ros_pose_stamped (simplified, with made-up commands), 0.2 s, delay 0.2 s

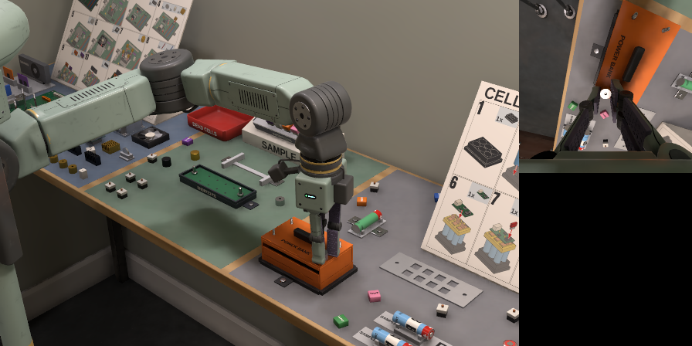R 408 -517 72, 0 0 -100, 100 -1 0, 15. Base. Camera -648 -953 856, 78 40 -49, 43 -90 -5
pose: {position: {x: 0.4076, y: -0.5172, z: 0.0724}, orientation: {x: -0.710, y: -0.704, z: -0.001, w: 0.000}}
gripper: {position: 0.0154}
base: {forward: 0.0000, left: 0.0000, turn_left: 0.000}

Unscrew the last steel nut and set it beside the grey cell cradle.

pose: {position: {x: 0.4076, y: -0.5173, z: 0.0723}, orientation: {x: -0.540, y: -0.842, z: 0.000, w: 0.000}}
gripper: {position: 0.0076}
